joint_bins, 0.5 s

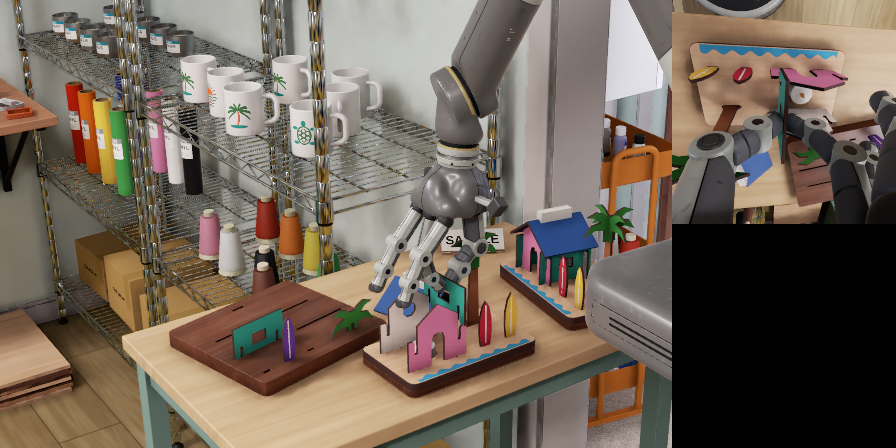R joints -49 22 -32 128 22 40 -112, 441 177 135, -1 12 -99, -7 99 12, 0, tips 0 -11 175, 30 95 176, 0 9 177, -30 100 175. Torso joints 823. Camera -804 1005 837, 82 -43 -38, -48 -88 -4

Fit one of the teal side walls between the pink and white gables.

129 130 130 128 131 126 127 0 128 128 128 128 128 128 128 128 128 128 128 128 128
